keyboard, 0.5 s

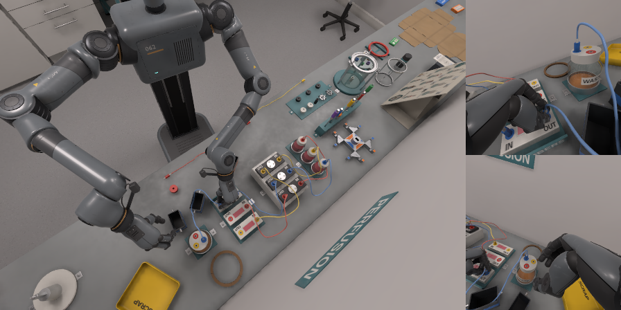R -169 742 64, 29 93 22, 61 -1 -79, 33, tips 17 22 123, 26 72 124, 6 71 124, -13 40 66. L 2 945 184, -30 93 -23, -60 0 80, 0, tips 16 -41 122, 25 -60 127, 6 -31 113, -14 -43 56. Base. Camera 1780, 5 92 40, 100 -6 0

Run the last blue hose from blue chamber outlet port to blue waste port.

L> r8
